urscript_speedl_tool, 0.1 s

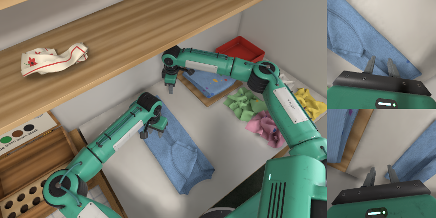R -14 854 733, -3 100 -1, -20 -1 -98, 37. L -90 849 480, 1 100 1, -90 1 44, 37. Base. Camera 938, -5 81 58, 100 7 0

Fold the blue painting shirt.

speedl(in_tool([-0.067, 0.008, 0.010, -0.01, -0.08, -0.60]), a=5) # right
rq_move(170) # right
speedl(in_tool([-0.039, 0.148, 0.012, 0.00, -0.06, 0.40]), a=5) # left
rq_move(169) # left
set_base([0.000, 0.000, 0.00])
